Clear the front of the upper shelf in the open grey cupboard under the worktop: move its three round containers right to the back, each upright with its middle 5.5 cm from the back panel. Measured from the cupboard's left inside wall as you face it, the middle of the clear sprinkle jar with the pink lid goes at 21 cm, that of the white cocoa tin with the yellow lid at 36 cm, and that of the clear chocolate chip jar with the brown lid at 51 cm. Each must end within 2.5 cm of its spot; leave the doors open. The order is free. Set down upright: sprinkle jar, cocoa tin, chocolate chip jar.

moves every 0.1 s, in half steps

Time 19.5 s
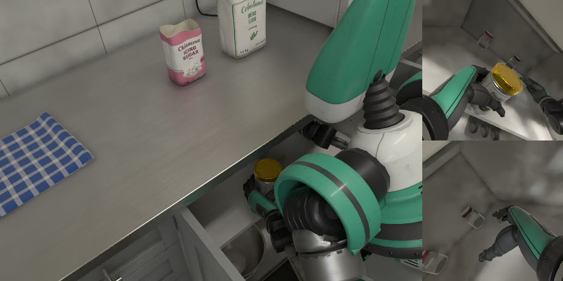C543 R531715501408525530531500595096t515488623i521604625m504606625r487607622l472603603e637718417 L522719430541526588591500458084t515503624i521405625m504404625r488405621l472403606e545696296

Lt500502501i500500501m500499500r500504500
Lt500489502i500502501m500499500
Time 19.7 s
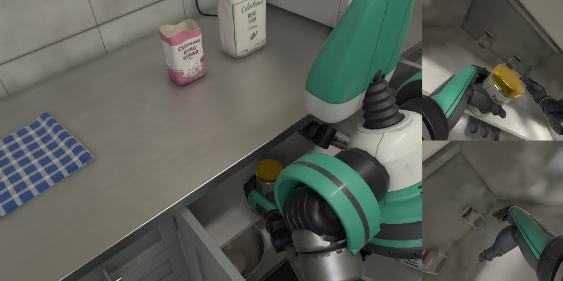C543 R531715501408526530531500595096t515488623i521604625m504606625r487607622l472603603e637718417 L522719430541526588591500458082t515506625i521409626m504409625r488410621l472407608e545696297

Lt500474502i500510501m500504500r499500500l500501501
Lt501469500i499515500m500509500r500502500l500502501
